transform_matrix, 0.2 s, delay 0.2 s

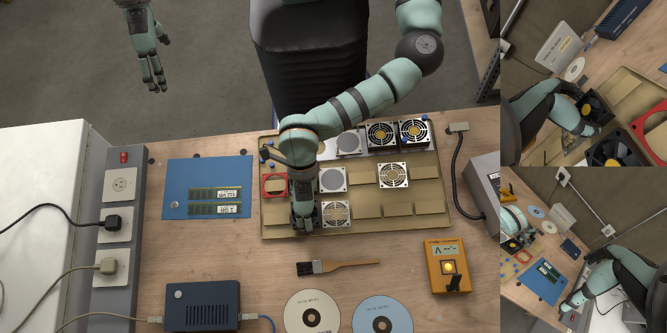R 446 -234 1245, 0 0 -100, 100 0 0, 81, tips 13 -10 103, 18 89 104, 3 90 105. L 633 -13 916, 2 0 -100, -100 -7 -2, 55, tips 13 -6 104, 18 -73 105, 3 -74 105. Camera 932 75 1900, -38 -20 -90, -3 98 -20
right matrix: 0.000 1.000 -0.003 0.446 1.000 0.000 0.001 -0.234 0.001 -0.003 -1.000 1.245; gripper: 0.081; thumb: 0.013 -0.010 0.103; index: 0.018 0.089 0.104; middle: 0.003 0.090 0.105
left matrix: 0.074 -0.997 0.018 0.633 -0.997 -0.074 -0.001 -0.013 0.002 -0.018 -1.000 0.916; gripper: 0.055; thumb: 0.013 -0.006 0.104; index: 0.018 -0.073 0.105; middle: 0.003 -0.074 0.105

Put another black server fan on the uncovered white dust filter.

right matrix: 0.000 1.000 -0.002 0.446 1.000 0.000 0.000 -0.234 0.000 -0.002 -1.000 1.245
left matrix: 0.074 -0.997 0.018 0.623 -0.997 -0.074 -0.001 -0.007 0.002 -0.018 -1.000 0.946; gripper: 0.040; thumb: 0.015 -0.032 0.100; index: 0.017 -0.055 0.103; middle: 0.003 -0.063 0.103
